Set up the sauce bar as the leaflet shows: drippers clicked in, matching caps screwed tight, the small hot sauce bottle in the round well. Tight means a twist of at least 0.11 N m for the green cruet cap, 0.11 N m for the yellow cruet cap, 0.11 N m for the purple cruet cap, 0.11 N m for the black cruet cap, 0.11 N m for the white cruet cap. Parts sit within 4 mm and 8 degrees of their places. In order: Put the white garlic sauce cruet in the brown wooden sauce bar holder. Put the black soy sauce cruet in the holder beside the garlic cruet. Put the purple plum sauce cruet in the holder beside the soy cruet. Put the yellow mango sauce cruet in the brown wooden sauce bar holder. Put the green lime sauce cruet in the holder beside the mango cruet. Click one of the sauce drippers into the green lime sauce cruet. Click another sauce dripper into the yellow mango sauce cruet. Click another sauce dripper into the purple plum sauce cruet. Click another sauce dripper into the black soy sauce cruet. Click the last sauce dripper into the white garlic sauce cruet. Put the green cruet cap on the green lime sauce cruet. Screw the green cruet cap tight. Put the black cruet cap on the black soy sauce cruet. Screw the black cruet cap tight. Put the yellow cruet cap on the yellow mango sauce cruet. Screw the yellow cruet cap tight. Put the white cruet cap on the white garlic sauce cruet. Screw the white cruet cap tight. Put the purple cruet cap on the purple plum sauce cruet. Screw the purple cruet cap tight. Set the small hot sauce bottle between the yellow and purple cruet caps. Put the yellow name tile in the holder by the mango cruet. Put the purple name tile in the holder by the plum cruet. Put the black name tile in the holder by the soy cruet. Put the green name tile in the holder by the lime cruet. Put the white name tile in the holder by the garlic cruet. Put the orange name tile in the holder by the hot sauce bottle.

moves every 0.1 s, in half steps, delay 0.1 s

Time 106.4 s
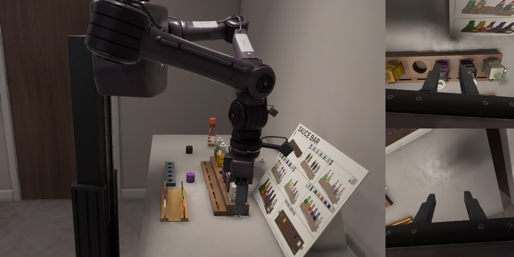C516 R531597425500600500476500403051e468502397 L550605534500600500497500400032e541498596

L537522598500496500500
L539522596500496500500
L536522593500496500500e481500547
L535522594502496499500
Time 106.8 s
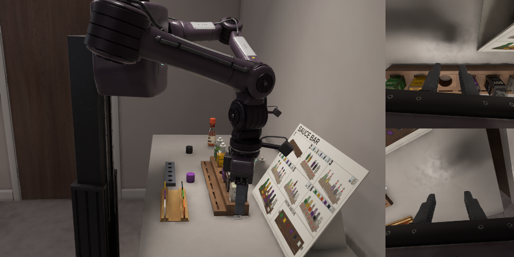C516 R531597425500600500476500403051e468502397 L559610555499600499500499400032e536500611

L536520593500496497500e477514545
L537522595500496500500e473526553
L539522596500496500500e476524541
L537522595500496500500e480522533
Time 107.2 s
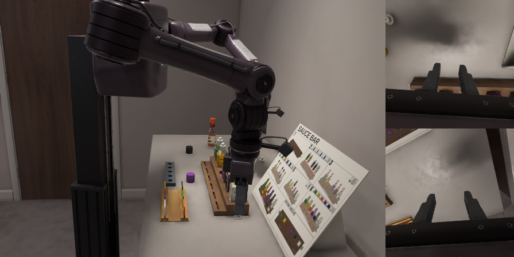C516 R531597425500600500476500403051e468502397 L567615575500600500503500400032e530502623

Re507502500 L536522593500496500500e481524527
L535522594500496500500
L536522593500496497500
L535522589502496499500
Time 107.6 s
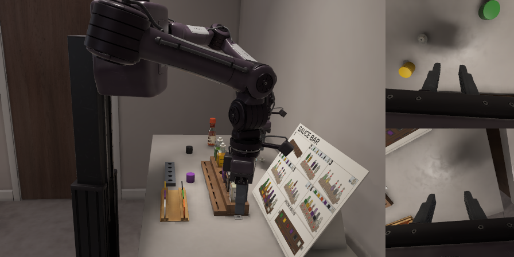C516 R531597425500600500476500403051e468502397 L577621599500600500506500400032e525507630

L531520580500496500500e497524500
L520524555e498528497
L507524530
L502514509
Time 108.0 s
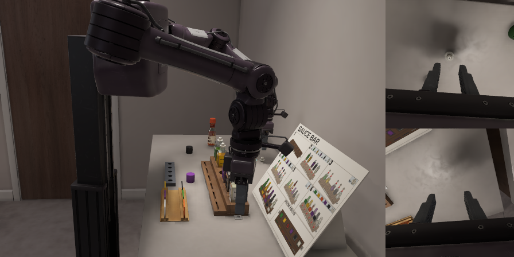C516 R531597425500600500476500403051e468502397 L582626611499600499508499400032e524511630

hold
hold
hold
hold
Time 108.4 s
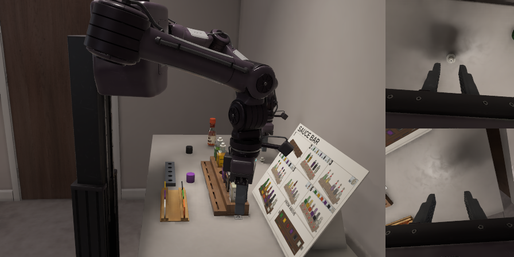C516 R531597425500600500476500403051e468502397 L582627611500600500508500400032e525512630

hold
L499498498
L498498497
hold
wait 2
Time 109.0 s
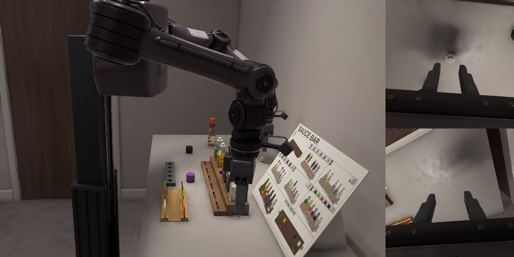C516 R531597425500600500476500403051e468502397 L582627611500600500508500400032e525512630

L497516500
L499532498502498499500
L499538498
L499534498
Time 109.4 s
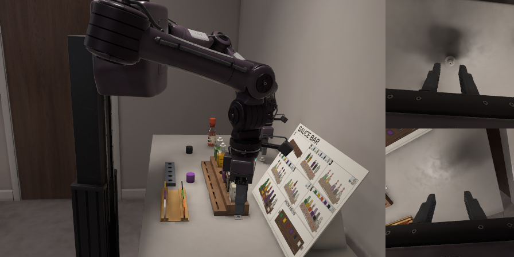C516 R531597425500600500476500403051e468502397 L582633611500600500509500400032e526516627

L497528500
L497522500
L496512501
hold
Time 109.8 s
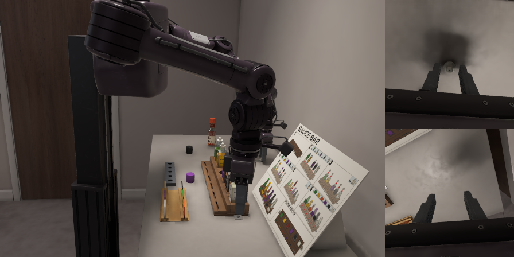C516 R531597425500600500476500403051e468502396 L582638610500600500508500400032e527519625

hold
L498498501499500498468
hold
hold
hold
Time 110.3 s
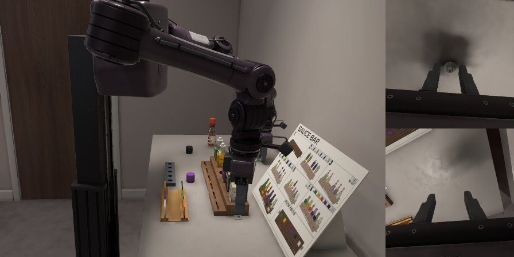C516 R531597425500600500476500403051e468502397 L582638611501600500508500400032e527519626

hold
hold
hold
hold
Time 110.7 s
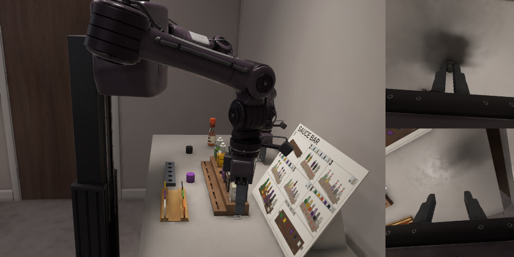C516 R531597425500600500476500403051e468502397 L582638610501600500508500400011e527519626

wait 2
L493472488
L487448473
L477448447
L466458423
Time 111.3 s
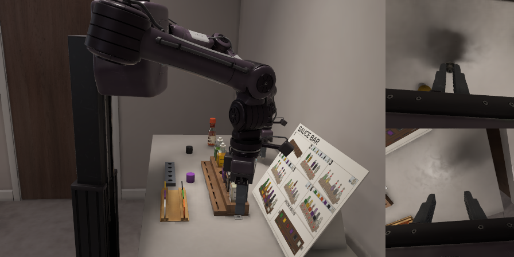C516 R531597425500600500476500403051e468502397 L581632608501600500508500400011e525515628

L462462408e513482487
L461466406
L462468408
L461468409
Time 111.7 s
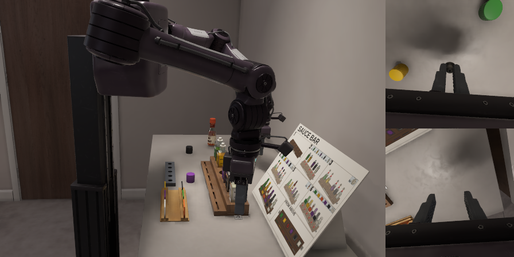C516 R531597425500600500476500403051e468502397 L572623586501600500508500400011e527511627

L461468409
L462468408
L462468408e529494453
L460468408e530494447
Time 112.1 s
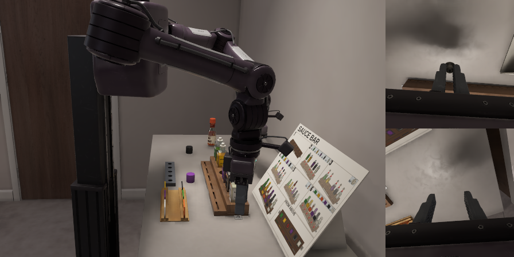C516 R531597425500600500476500403051e468502397 L565616565501600500509500400011e532510620

L461466409e529494443
L462466408
L461468409
L461468409
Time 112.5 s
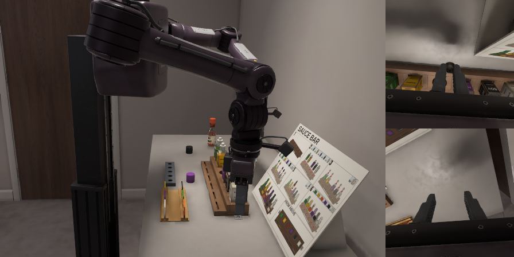C516 R531597425500600500476500403051e468502397 L558610547501600500509500400011e536508611

L462466411
L462466411e518478418
Re507496502 L461468409e515464408
L464468410e507458404
